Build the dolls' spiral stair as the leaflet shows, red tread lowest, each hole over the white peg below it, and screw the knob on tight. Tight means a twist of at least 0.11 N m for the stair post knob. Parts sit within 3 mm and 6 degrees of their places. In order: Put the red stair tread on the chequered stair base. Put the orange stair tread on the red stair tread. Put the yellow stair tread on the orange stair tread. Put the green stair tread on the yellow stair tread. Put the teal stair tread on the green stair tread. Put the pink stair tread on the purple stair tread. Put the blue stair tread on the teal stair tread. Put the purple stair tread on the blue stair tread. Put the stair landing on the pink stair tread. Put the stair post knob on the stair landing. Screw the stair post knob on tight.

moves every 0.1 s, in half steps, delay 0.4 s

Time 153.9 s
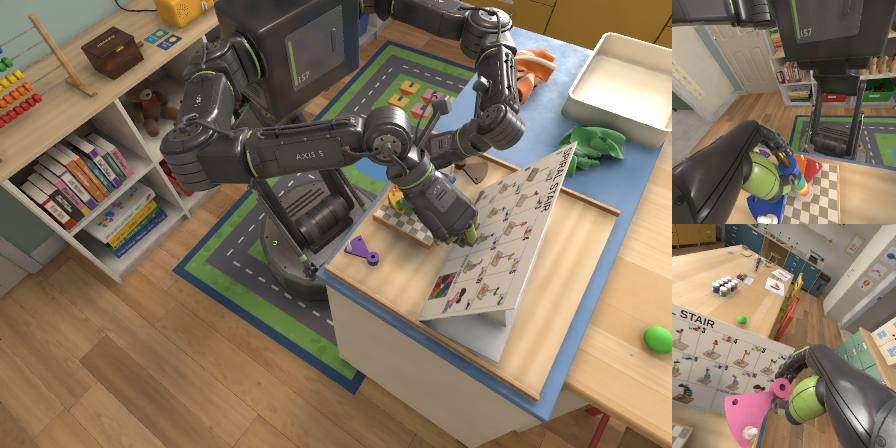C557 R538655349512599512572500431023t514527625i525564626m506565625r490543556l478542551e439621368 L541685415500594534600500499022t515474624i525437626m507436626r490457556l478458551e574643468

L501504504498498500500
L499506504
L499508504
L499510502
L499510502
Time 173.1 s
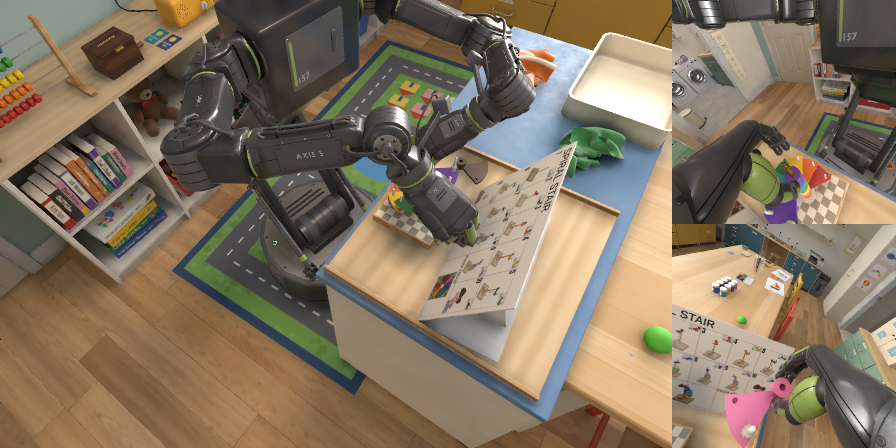C557 R538655349512599512572500431023t515527625i524565626m506565625r490543556l478542551e440621368 L541676415489595529594501533046t515484624i523423625m506423625r490460566l479461559e579654476

L535464543493446498500e543484590
R500502506 L544492551493442496500
R498504525500504500500 L544520553495442495500
R498506548500510500500 L539536550495442495500
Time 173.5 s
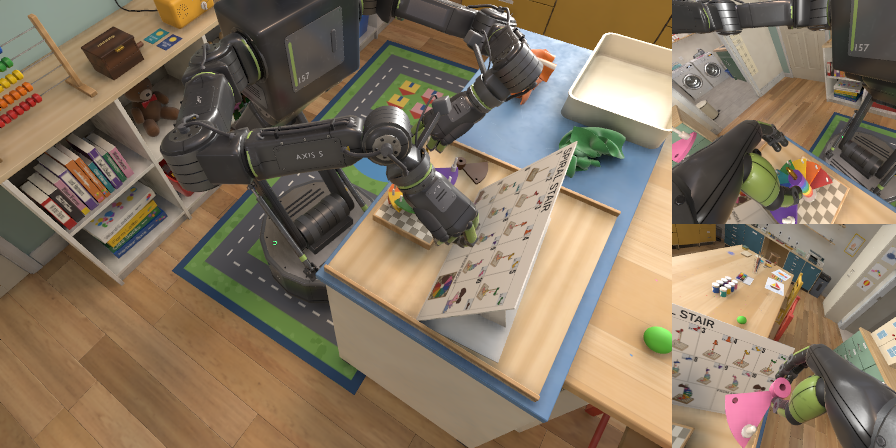C557 R538655349512599512572500431023t515527625i524565626m506565625r490543556l478542551e439621368 L542666417487596525588500547061t515491624i523414625m506415625r490460566l479461559e581650479

R496508567500528500500 L536546545496442493500
R495508580502548500500 L533550541496442493500
R496508581501558498500 L530554538498442492500
R497510579500560500500 L527558534498442492500
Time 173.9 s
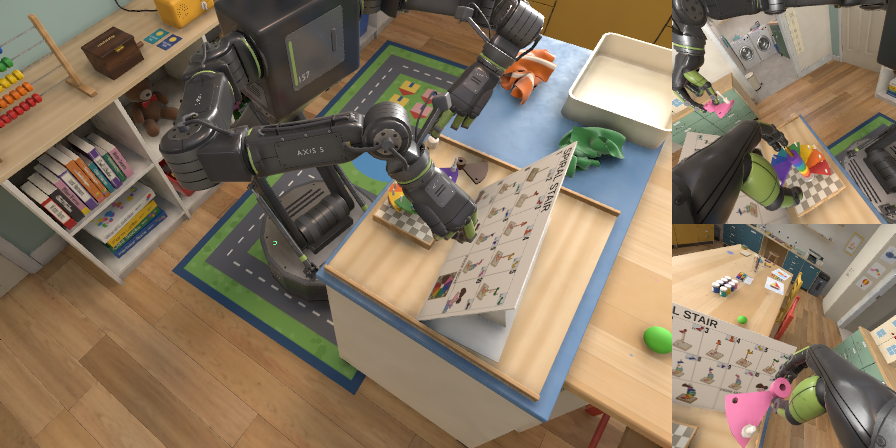C557 R538656353512599512571500429023t515527625i524565626m506565625r490543556l478542551e439620368 L551666427481597513560500580062t515491624i523414625m506415625r490460566l479461559e589650502

R497510579500560500500 L527558532500442492500
R497510579502560500500e575466535 L527558532500442492500
R497508579502560500500 L527558532500442492500
R496508581502562500500e583464553 L527560532502442491500
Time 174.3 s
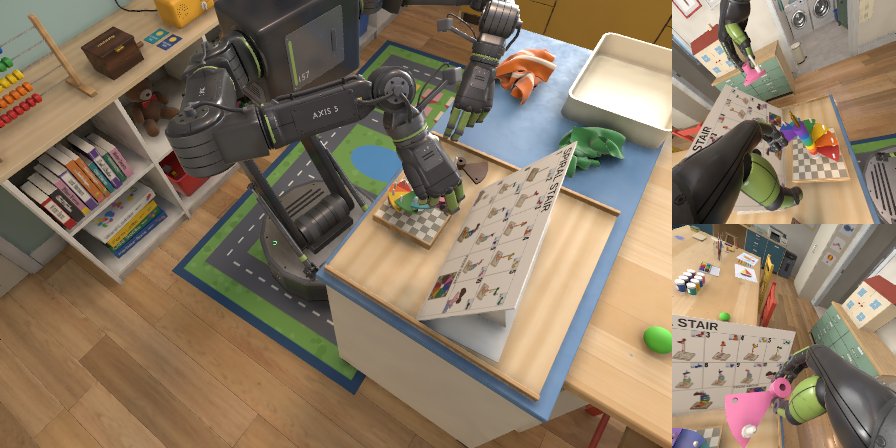C557 R538657367516598508547500412023t515527624i524565626m506565625r490543556l478542551e443616370 L557676434483598504525500597062t515491624i523414625m506415625r490460566l479461559e590652525

R496510581502562500500e582458564 L527558532504442491500
R498512581500560500500e577450578 L527560532504440491500
R499512579500560500500e574460582 L526560529504440493500
R501512578500560500500 L524560529504442493500e497526488
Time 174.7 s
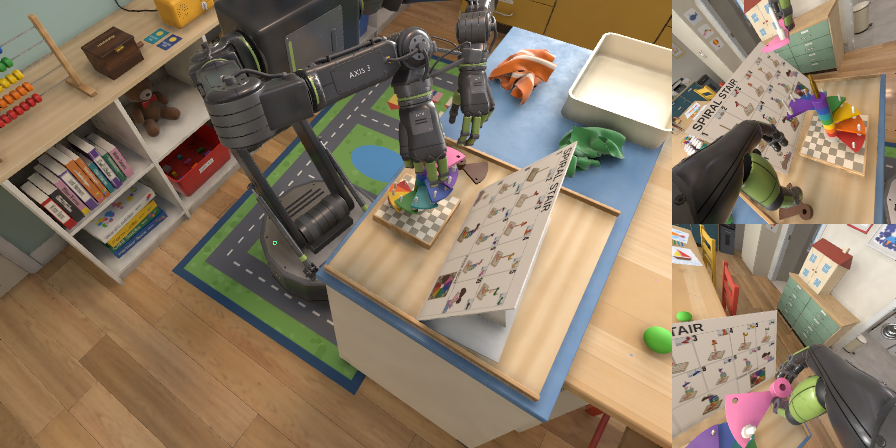C557 R538659384519598501504500400023t515527625i524565626m506565625r490543556l478542551e458609377 L564688441489599498481500598062t515491624i523414625m506415625r490460566l479461559e588654538

R507520570502552500500e572526550 L523564527506446492500e498526484
R513530561502540500500e563542536 L522568523505454495500
R509536535502522500500e538522530 L514562513503470497500
R502534516500508500500e515492527 L504550507
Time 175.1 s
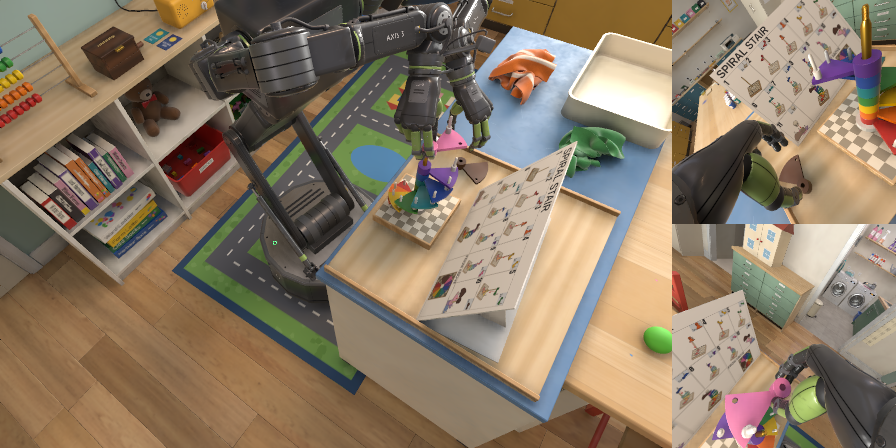C557 R538661403518598490454500411023t515527624i524565626m506565625r490543556l478542551e475600392 L571703449496600498437499577062t515491624i523414625m506415625r490460566l479461559e586658541

R497520505e502486516 L497528503502496500500
Re500492506 L496510501
hold
R498502499
